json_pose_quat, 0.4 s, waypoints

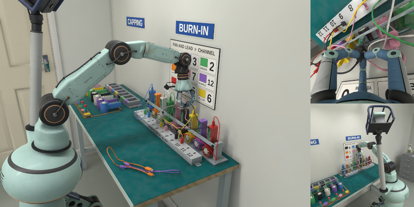R 607 -73 177, -1 -17 -99, 87 49 -9, 11, tips 0 -15 133, 12 7 130, -10 8 133. Base. Camera -134 -1077 683, 45 81 -37, 87 -49 -1
{"arm": {"position": [0.607, -0.073, 0.177], "rotation": [0.038, 0.499, 0.863, -0.076], "gripper": 0.011, "thumb": [0.000, -0.015, 0.133], "index": [0.012, 0.007, 0.130], "middle": [-0.010, 0.008, 0.133]}, "base": [0.000, 0.000, 0.000]}

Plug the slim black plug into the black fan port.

{"arm": {"position": [0.603, -0.079, 0.177], "rotation": [0.081, 0.510, 0.854, -0.064], "gripper": 0.001, "thumb": [0.000, -0.011, 0.131], "index": [0.012, 0.008, 0.130], "middle": [-0.006, 0.004, 0.130]}}
